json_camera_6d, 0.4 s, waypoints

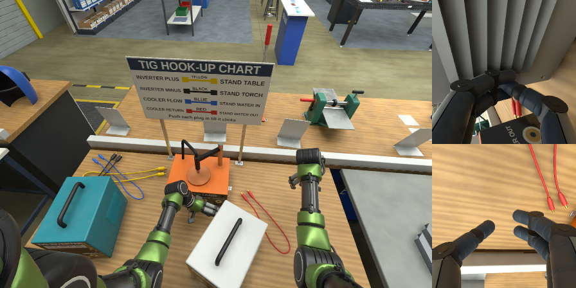R 370 182 897, -13 60 79, -98 4 -19, 23, tips 0 -20 145, 12 19 147, -12 20 147. L 16 321 895, 90 43 10, -32 49 81, 0, tips 0 4 140, 12 6 139, -12 6 139. Base. Camera 978, 0 -67 -74
{"right": {"position": [0.370, 0.182, 0.897], "rotation": [0.144, 0.803, -0.579, -0.980, 0.036, -0.194], "gripper": 0.023, "thumb": [0.000, -0.020, 0.145], "index": [0.012, 0.019, 0.147], "middle": [-0.012, 0.020, 0.147]}, "left": {"position": [0.016, 0.321, 0.895], "rotation": [-0.295, 0.757, -0.583, -0.323, 0.495, 0.806], "gripper": 0.000, "thumb": [0.000, 0.004, 0.140], "index": [0.012, 0.006, 0.139], "middle": [-0.012, 0.006, 0.139]}, "base": [0.000, 0.000, 0.000]}

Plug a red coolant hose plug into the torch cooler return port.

{"right": {"position": [0.371, 0.183, 0.896], "rotation": [0.144, 0.804, -0.577, -0.980, 0.035, -0.195], "gripper": 0.023, "thumb": [0.000, -0.020, 0.146], "index": [0.012, 0.020, 0.147], "middle": [-0.012, 0.020, 0.147]}, "left": {"position": [0.028, 0.328, 0.886], "rotation": [-0.301, 0.748, -0.591, -0.308, 0.511, 0.803], "gripper": 0.000, "thumb": [0.000, -0.020, 0.122], "index": [0.012, 0.013, 0.133], "middle": [-0.012, 0.014, 0.133]}, "base": [0.000, 0.000, 0.000]}
